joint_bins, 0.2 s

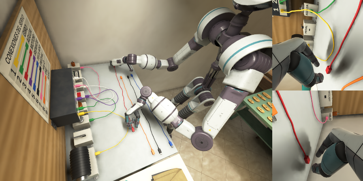R joints 22 14 -13 97 -26 -60 -13, 734 -324 48, 26 -72 -64, 95 30 4, 11, tips 21 36 154, 23 81 155, 9 54 93. L joints 24 33 -39 111 -28 -108 29, 541 341 49, -20 74 -65, -95 -29 -5, 11, tips 22 -36 153, 23 -81 155, 8 -54 93. Torso joints 554. Base. Camera 647 699 869, -12 -64 -76, -99 2 14

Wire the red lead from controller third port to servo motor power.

128 128 128 127 128 129 128 24 128 128 128 128 128 128 128 128 128 128 128 128 127 128 128 128 24 128 128 128 128 128 128 128 128 128 128 128 128 128
